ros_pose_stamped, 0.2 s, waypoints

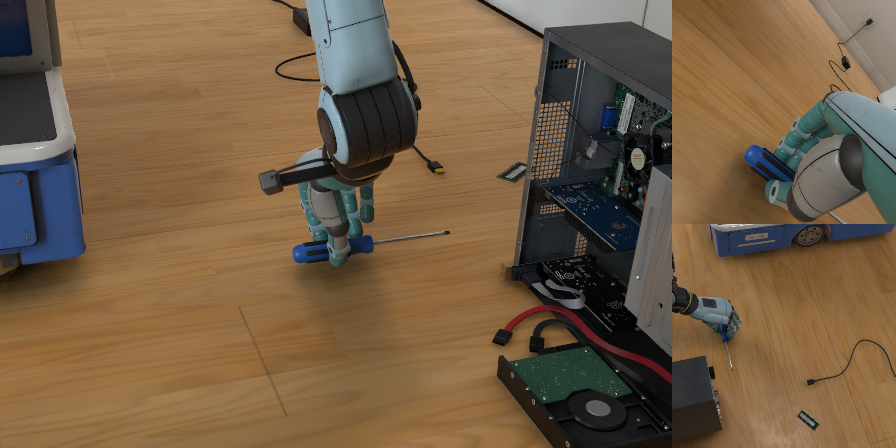R 385 548 35, -10 17 -98, -99 -1 10, 17, tips 18 39 147, 25 73 148, 5 73 148, -15 69 144, -33 73 130. Camera 1283 237 573, -83 29 -47, 32 95 3
pose: {position: {x: 0.3851, y: 0.5482, z: 0.0353}, orientation: {x: -0.704, y: 0.703, z: 0.096, w: 0.024}}
gripper: {position: 0.0166}
thumb: {thumb_x: 0.0176, thumb_y: 0.0386, thumb_z: 0.1474}
index: {index_x: 0.0249, index_y: 0.0725, index_z: 0.1483}
middle: {middle_x: 0.0050, middle_y: 0.0734, middle_z: 0.1482}
ring: {ring_x: -0.0154, ring_y: 0.0691, ring_z: 0.1441}
little: {little_x: -0.0326, little_y: 0.0725, little_z: 0.1299}

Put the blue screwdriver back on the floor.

pose: {position: {x: 0.3827, y: 0.5464, z: 0.0190}, orientation: {x: -0.702, y: 0.704, z: 0.110, w: 0.012}}
gripper: {position: 0.0015}
thumb: {thumb_x: 0.0194, thumb_y: 0.0600, thumb_z: 0.1399}
index: {index_x: 0.0241, index_y: 0.0570, index_z: 0.1426}
middle: {middle_x: 0.0052, middle_y: 0.0683, middle_z: 0.1462}
ring: {ring_x: -0.0151, ring_y: 0.0674, ring_z: 0.1434}
little: {little_x: -0.0325, little_y: 0.0730, little_z: 0.1299}
